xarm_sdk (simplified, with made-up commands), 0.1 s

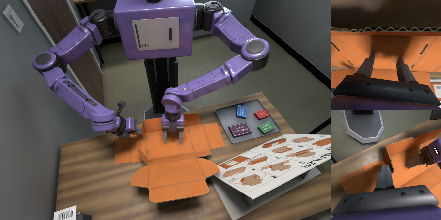R 479 -109 907, -22 41 -89, 5 91 41, 0. L 503 45 859, 42 -4 -91, 9 100 0, 60. Base. Camera 839 37 1579, -57 -2 -82, 3 100 -5
right.set_servo_cartesian([478.8, -108.9, 907.2, 155.2, -12.5, -177.1])
right.set_gripper_position(0)
left.set_servo_cartesian([503.3, 45.1, 859.5, -179.9, 25.0, 174.7])
left.set_gripper_position(539)
base.move(0.0, 0.0, 0.0)

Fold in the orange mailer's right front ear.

right.set_servo_cartesian([479.0, -134.7, 934.6, 155.2, -12.7, -177.1])
left.set_servo_cartesian([504.9, 45.6, 852.7, -180.0, 24.8, 174.6])
left.set_gripper_position(540)
